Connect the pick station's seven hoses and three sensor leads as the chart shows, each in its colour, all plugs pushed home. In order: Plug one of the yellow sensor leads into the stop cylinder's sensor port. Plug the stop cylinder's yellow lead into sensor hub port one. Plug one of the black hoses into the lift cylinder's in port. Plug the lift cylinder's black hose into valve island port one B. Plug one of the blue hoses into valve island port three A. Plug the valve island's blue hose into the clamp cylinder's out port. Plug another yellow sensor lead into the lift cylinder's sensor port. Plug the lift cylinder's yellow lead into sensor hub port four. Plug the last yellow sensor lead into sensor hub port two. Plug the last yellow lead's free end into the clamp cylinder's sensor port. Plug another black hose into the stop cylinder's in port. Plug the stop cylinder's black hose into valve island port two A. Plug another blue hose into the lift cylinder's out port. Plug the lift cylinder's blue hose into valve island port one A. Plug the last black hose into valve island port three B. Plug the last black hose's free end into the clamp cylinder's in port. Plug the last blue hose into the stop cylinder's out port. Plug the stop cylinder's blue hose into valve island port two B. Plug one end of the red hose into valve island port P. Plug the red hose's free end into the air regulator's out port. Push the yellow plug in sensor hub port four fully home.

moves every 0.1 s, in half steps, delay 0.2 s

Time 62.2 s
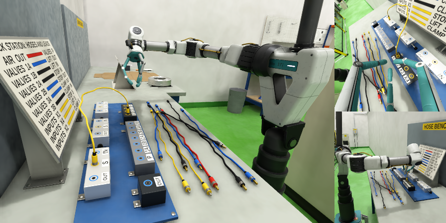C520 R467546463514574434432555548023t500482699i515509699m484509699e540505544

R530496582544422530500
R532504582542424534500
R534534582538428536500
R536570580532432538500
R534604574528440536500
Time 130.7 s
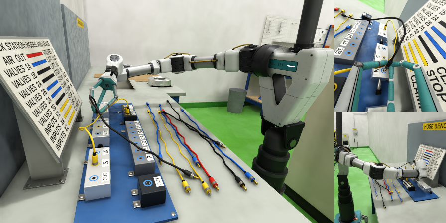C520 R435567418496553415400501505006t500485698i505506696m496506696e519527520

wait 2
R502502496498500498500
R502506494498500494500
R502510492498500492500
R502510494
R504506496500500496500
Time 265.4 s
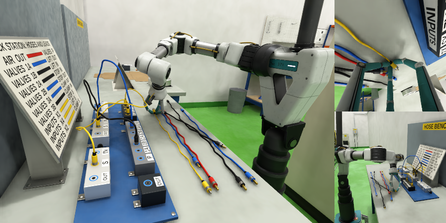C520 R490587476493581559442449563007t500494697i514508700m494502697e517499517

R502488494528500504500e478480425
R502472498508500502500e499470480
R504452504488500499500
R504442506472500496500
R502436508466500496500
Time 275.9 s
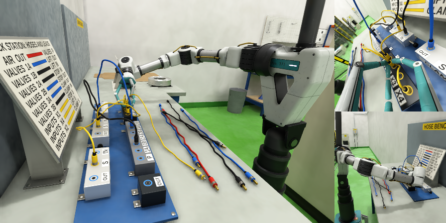C520 R459572452517554418448576539009t500488698i514502699m495495696e531516537

hold
hold
Rt500520494m517498493
Rt500522492i470489486m520497491
R496520502t500523492i469488486m521496490
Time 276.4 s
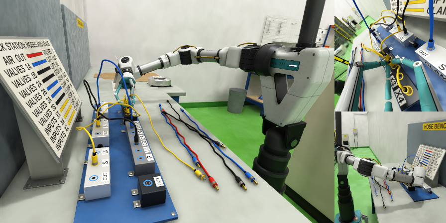C520 R459572451517554418448576539010t500487698i514502699m495495696e531516536

R496522502
R496524502
hold
R498524502
hold
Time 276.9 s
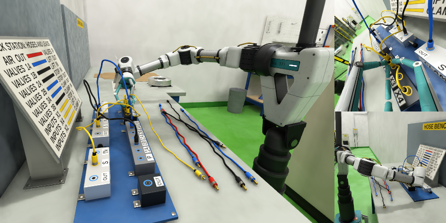C520 R458572451517554418448576539010t500487698i513502699m494494696e531516536

hold
hold
R500524502
hold
R502518500
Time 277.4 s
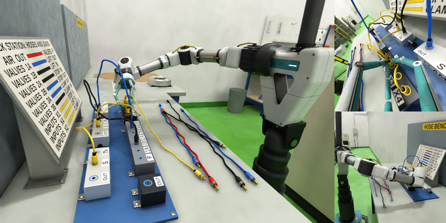C520 R458573452517554418448576539011t500487698i515500699m496493694e530516536

R500520500
hold
hold
hold
R502508502t500512496i483495494m510499496
R502496500506500500500t500501500i500500501m500500501e498488500
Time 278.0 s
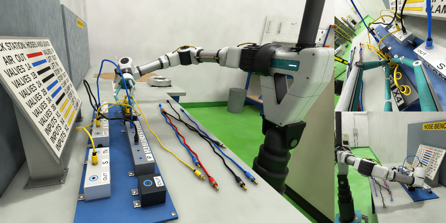C520 R458573452517554418448576539012t500487698i515500699m496492694e530516536

R502484496518500503500t500499500i501501500m499501500
R505472490530500510500m499501500
R505458482547498517500t500500499i501502499m499501499
R509452478559498521500
R507458476567498522500
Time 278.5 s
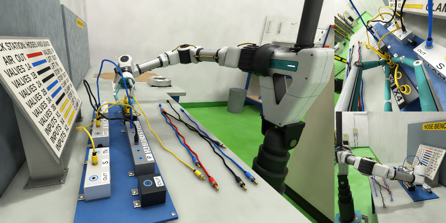C520 R458573452517560422447572544016t500484699i517501699m494493695e531513536

R507468478571498520500t500501500e470414456
R505478480573500516500t500502500m500501500
R503484480573500514500t500500501i499504501m495508503
R503490482569500514500t500499501i498505501m493511504
R503494484561500511500m494509504
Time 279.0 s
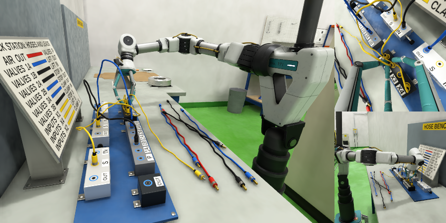C520 R458568450508589455439540568015t500485698i518502699m493494694e527497531

R503496488551500511500t500499500i499502500m497506502
R505496490540500508500m499503501e473476442
R504496494i499502500m499503501e482494465
R504498496512500503500
hold
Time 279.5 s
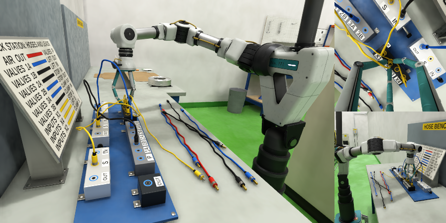C520 R458568450501600495437505578020t500483699i516507699m486506699e520485516

R504496500502500500500
hold
R502498498
R502500500494500498500t500496500i503502500m497502500
R504500504480500497500
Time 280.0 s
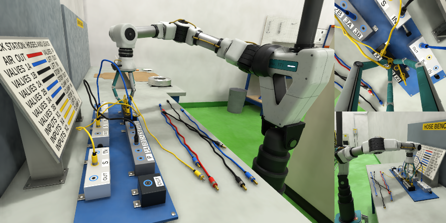C520 R458567450500600500437500578021t500483699i515509699m485508699e519484514

R504500508462500494500i502501500
R505500514446500491500
R503502518436500491500
R503504518430500490500
R501508518428500490500
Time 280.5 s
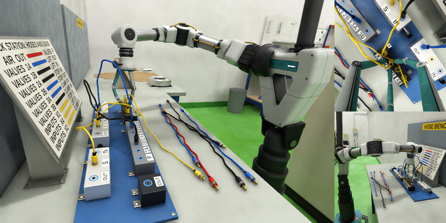C520 R458568450503599484437514577028t500479699i518510700m482510699e522490522

R501510516429500488500
R501512516429500488500e537574548
R501516514429502488500
R501516512432502490500
R501516510440502493500
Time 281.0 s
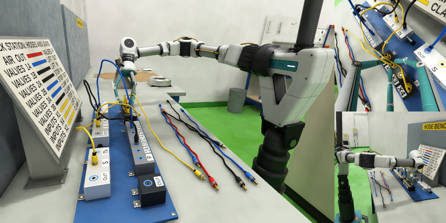C520 R459569450510580440439553560028t500479699i518510700m482510699e531506536

R500512508450502493500
R502510504462500496500
R502506502474500497500
hold
hold
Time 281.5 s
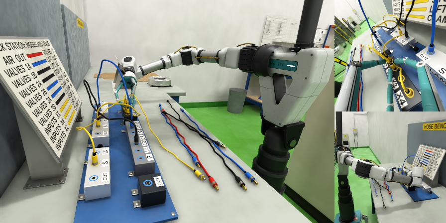C520 R459570451513550414443575535028t500479699i518510700m482510699e535517540

Rm500501500
hold
hold
Rt500504500i496498500m504498500
hold
Rt500504500i496498500m504498500
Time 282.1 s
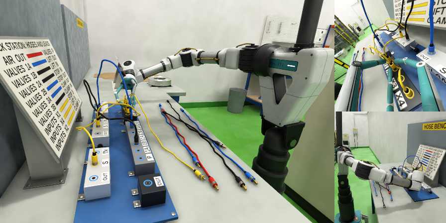C520 R459570451514544411444577530027t500479699i518510700m483509699e535519540

Rt500504500i496498500m504498500
Rt500504500i495497500m504498500
Rt500504501i500500499m500501500
Rt500504500i500500499
Rt500505500
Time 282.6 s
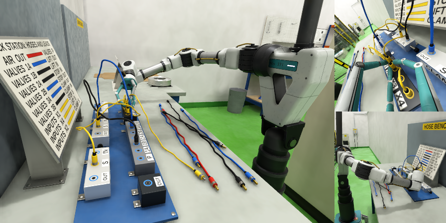C520 R459570451514544411444577530015t500487699i513507700m487507700e535519540

Rt500505500
Rt500501499i498499499m502499499
Rt500504498i492495497m509495497
Rt500509496i486492495m514492495
Rt500510496i485492495m514493495
